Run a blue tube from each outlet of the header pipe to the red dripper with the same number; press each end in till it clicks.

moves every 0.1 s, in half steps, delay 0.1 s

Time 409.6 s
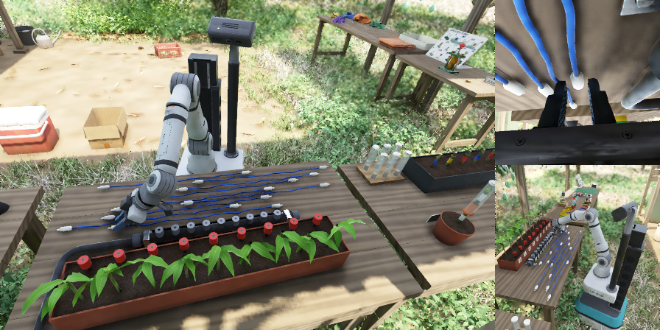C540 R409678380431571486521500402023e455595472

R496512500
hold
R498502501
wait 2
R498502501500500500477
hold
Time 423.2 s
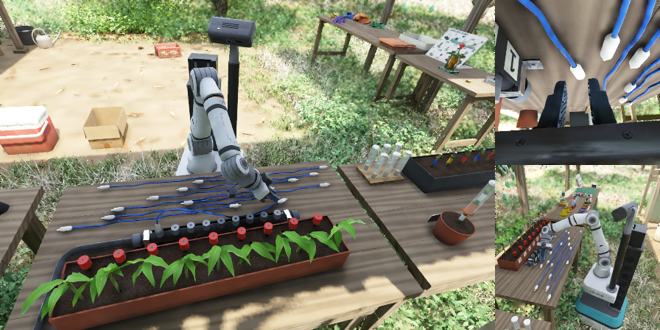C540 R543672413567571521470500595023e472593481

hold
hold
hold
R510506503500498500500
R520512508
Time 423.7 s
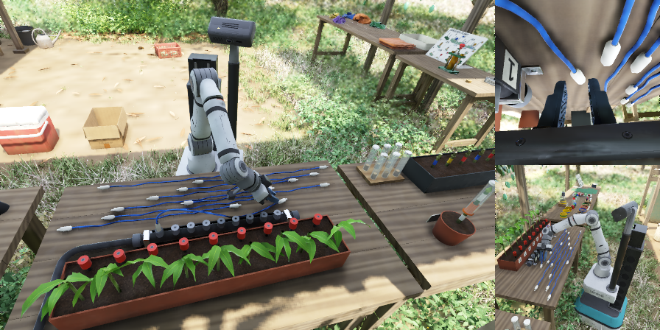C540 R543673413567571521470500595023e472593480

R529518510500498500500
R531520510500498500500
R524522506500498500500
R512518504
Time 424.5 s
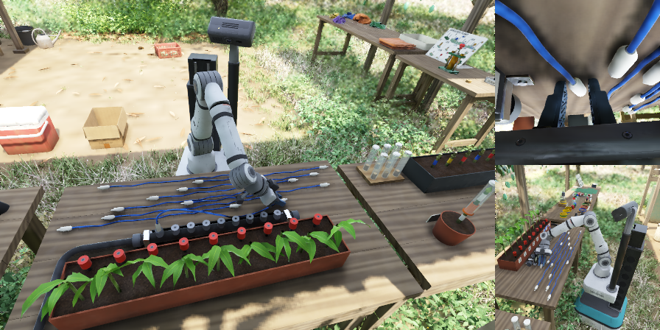C540 R550679416567571523468500595023e476594478

R503508501500500500477
hold
hold
hold
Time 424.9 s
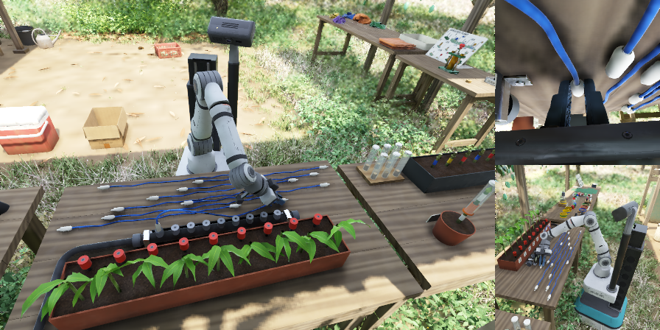C540 R550679416567570523468500595013e476594478

hold
hold
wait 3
R503500497
R501488497
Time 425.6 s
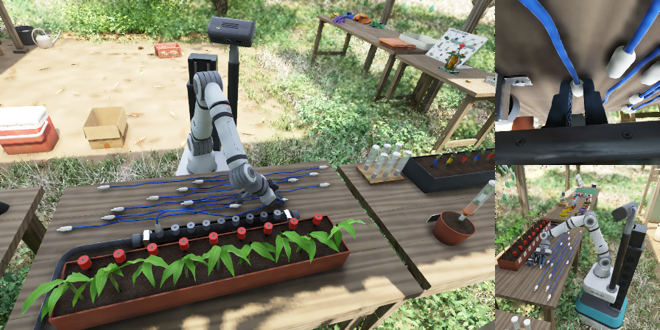C540 R550679416567570523468500595012e476594478

R495470498496500501500
R486452497495498504500
R474440493492494507500
R462430489491492510500
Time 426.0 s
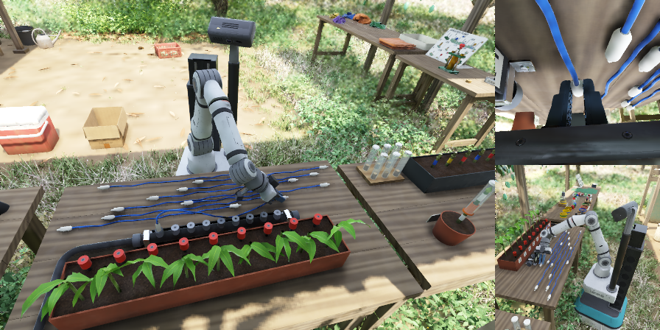C540 R548672415565573522467502594012e473592482

R448424485486490514500
R437424481483488517500
R430424477481488518500
R427424476479486518500
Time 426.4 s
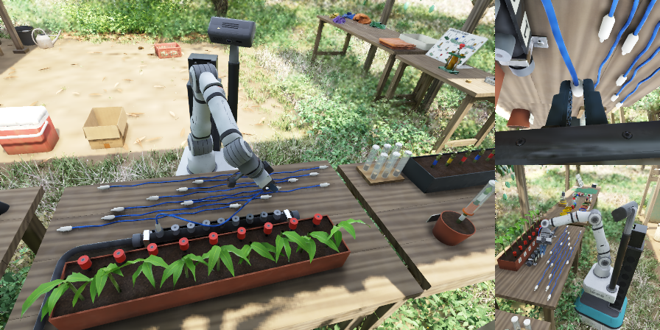C540 R538657412557580518460507591012e470591486

R425424476479486518500
R425424475480486520500
R425424475480486520500
R425424476480486520500
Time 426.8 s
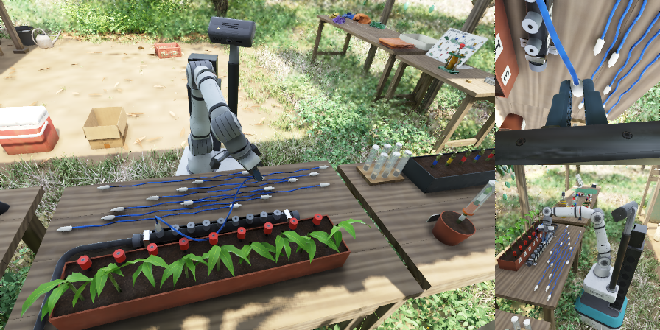C540 R520639406542590510448515584012e466589490

R425424475477486519500
R426424472477486519500
R424430466480486520500
R425438458480486520500
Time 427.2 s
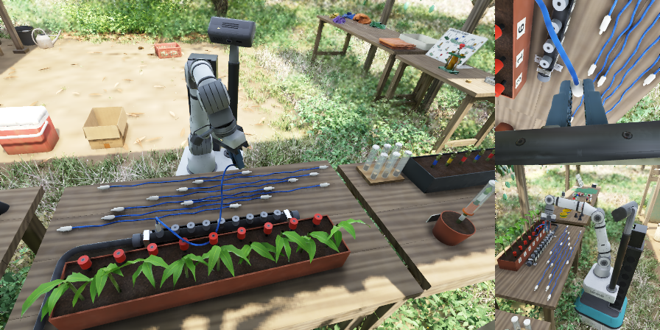C540 R503622400529596498437521575012e465589488

R423446447478486521500
R425454440476486522500
R425464430476486522500
R422470422476486522500
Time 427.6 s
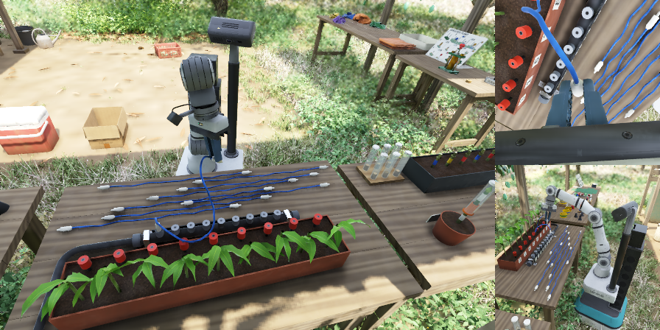C540 R487611388515598484426521564012e464592480

R422474422476484522500
R423476424476484522500
R422478428476486522500
R423482430476486522500
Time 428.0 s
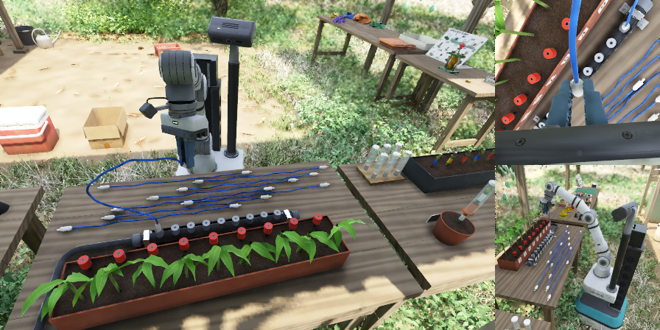C540 R470605371502595468416519551012e461597470

R430486432476484522500
R437494434478484521500
R451504437478486521500
R466518442476486522500
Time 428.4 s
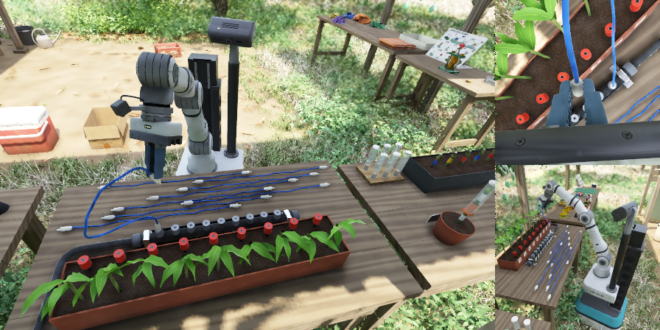C540 R455603357493588453408513538012e458599465

R484542457477486519500
R495566474479486518500
R505584485480488516500
R510592492483490513500
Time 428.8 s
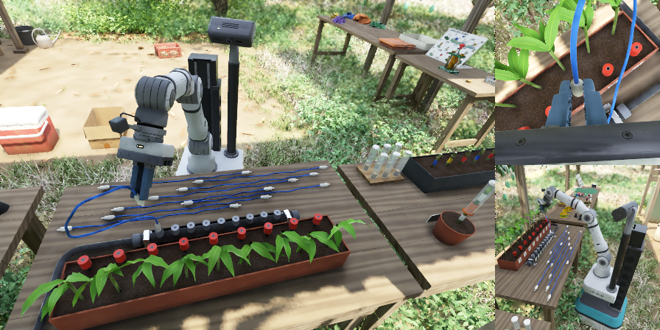C540 R451612349487579440404505528012e458595473

R508588493489492510500
R505578490492494507500
R502564489495496504500
R500548489
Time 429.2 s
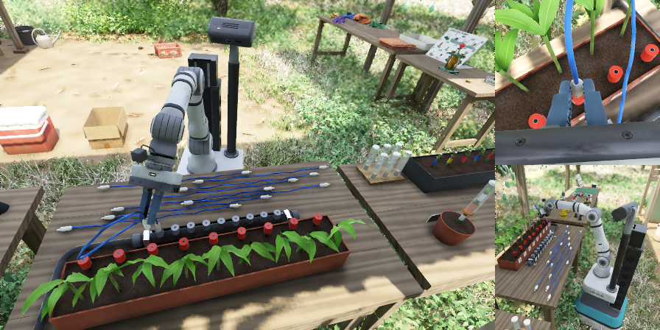C540 R452630346484571432402500522012e459592480

R499532492
R498520494
hold
R500502500
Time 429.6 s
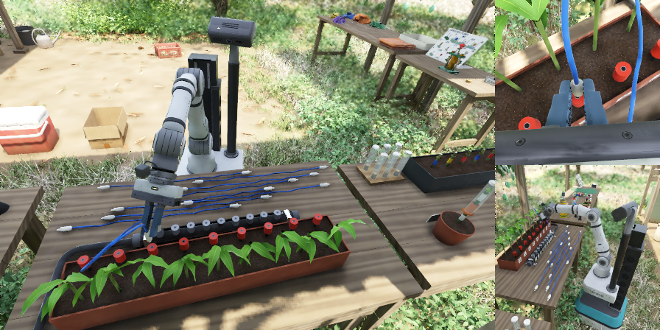C540 R452639344484571431402499521012e459592478

hold
hold
hold
R500504500
R502510499
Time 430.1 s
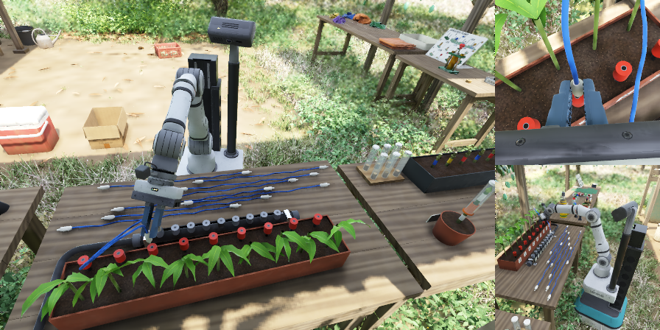C540 R452639344485571431402499521012e459593478

R504516499
R504518499
R502516499
R500512500
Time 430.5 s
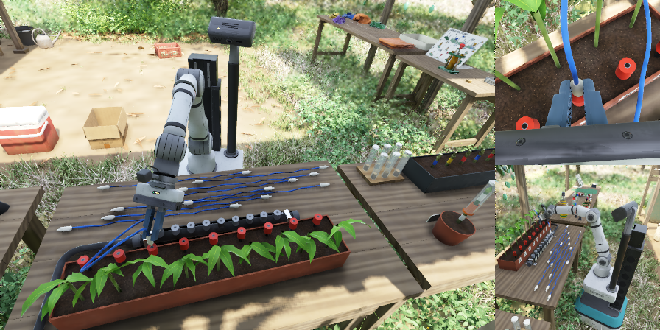C540 R453642344484571431402499521012e459593478

R500510500
R500508500
hold
hold
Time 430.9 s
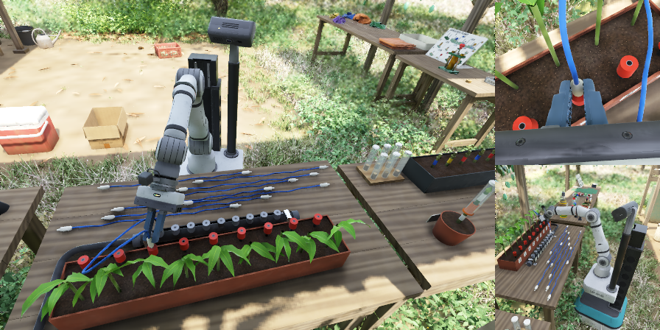C540 R453643344484570431402499521012e459593478

R499516498504500500500
R499526498
R499538496506500498500
R498546494508500497500
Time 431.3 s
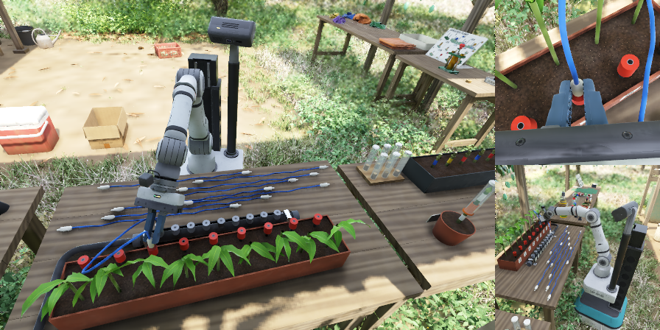C540 R453644344484570430402499521012e459593477

R498548494
R498548494
hold
hold
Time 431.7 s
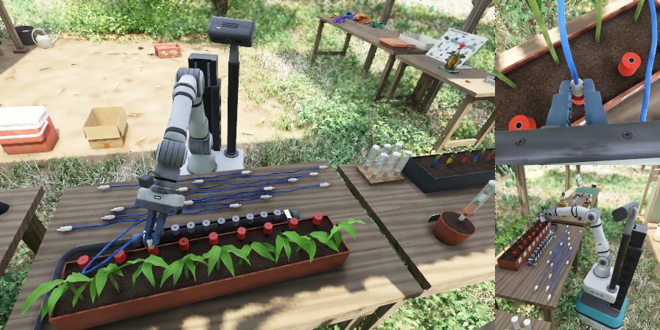C540 R453646344485570430402500521012e459593477

R498530494
R499518496506502500500
R499508498503502501500
R500498500
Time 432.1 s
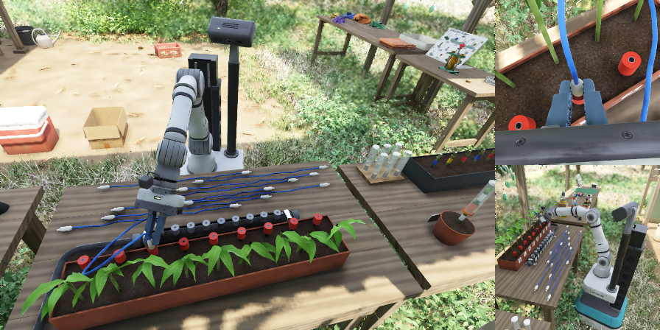C540 R453646344484570431402499521012e459593477

R500496500500500500500
hold
hold
R501496502500500500516
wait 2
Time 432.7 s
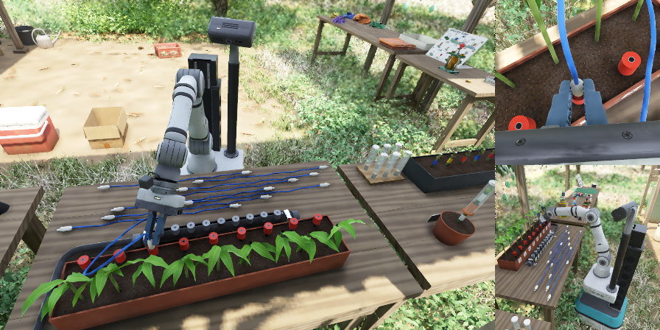C540 R453646344484571431402499521012e459593477

hold
hold
hold
hold
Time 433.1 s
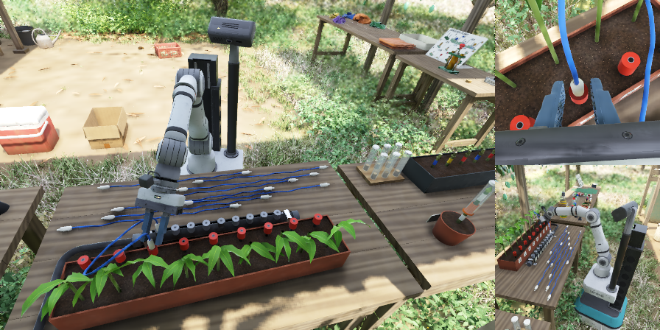C540 R453645344484571431402499521028e459593478

hold
R500492506
R502482516
R505472530503502497500
R505464543508506493500
R504460552512510487500
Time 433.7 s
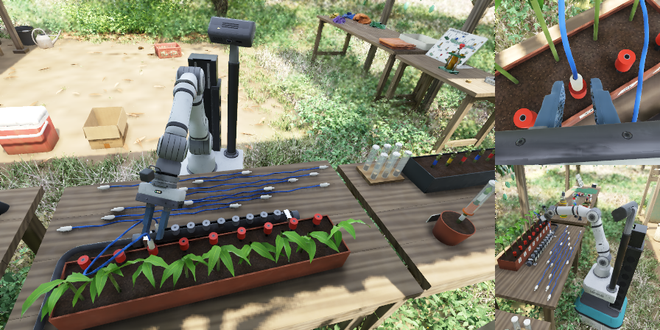C540 R453642348484571432402500522028e459592481

R502460557517514483500
R500464558522516479500
R500464558523518476500
R502468557525518476500
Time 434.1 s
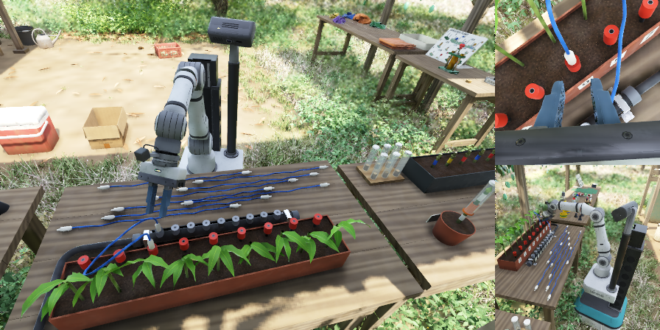C540 R454632361489582444406510533028e459589487

R506474556525518476495
R514490550525518476500
R524506547525520476500
R532524541525520476500
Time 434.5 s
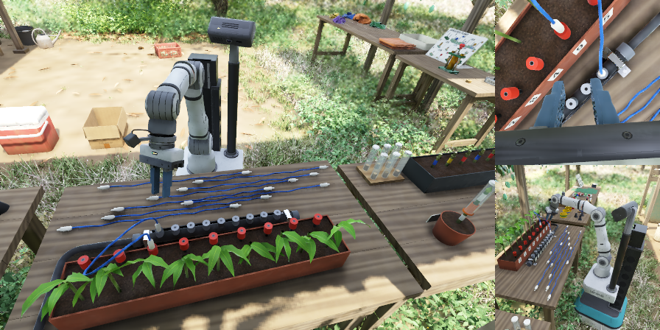C540 R456628371497591459413518546024e458589488

R540536539525518476500
R544540537525518476500
R545542537523518476500
R545540537523518475500
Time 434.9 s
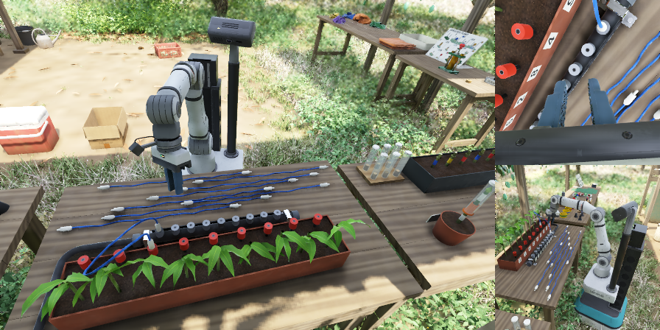C540 R465636381511597478427523564023e458590487

R546540538524518474500
R545540537525518476500
R547540536525518476500
R547538536525518476500
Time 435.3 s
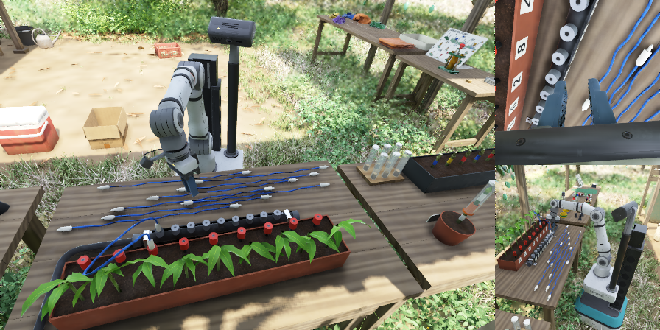C540 R475645389527596493441522577023e458590487

R547538536523518475500
R547538536523518475500
R545536537525518476500
R545536535525518476500
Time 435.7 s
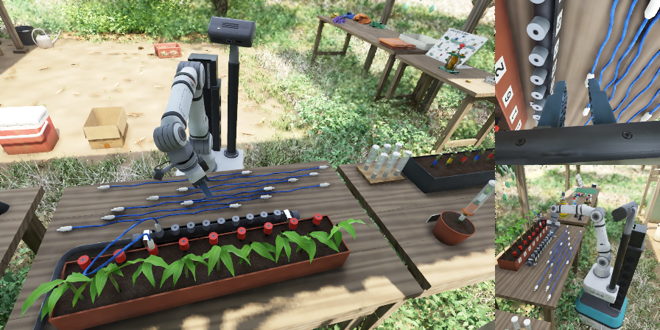C540 R486653397544590505456517588023e458589487

R544538533523518476500
R538542527521516477500
R529546521521516477500
R517550513518514480500
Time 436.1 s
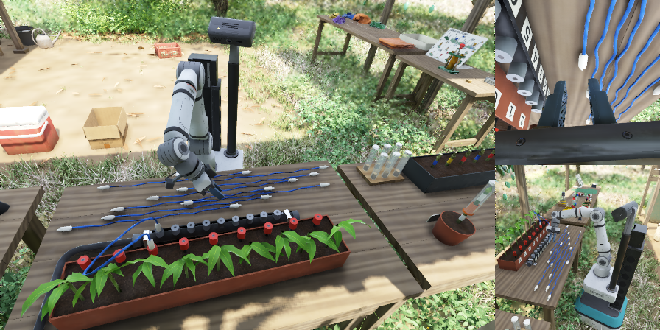C540 R494662403560579513470507595023e458590486

R511548507514510486500
R505538502509506490500
R501524502506504493500
R500510500
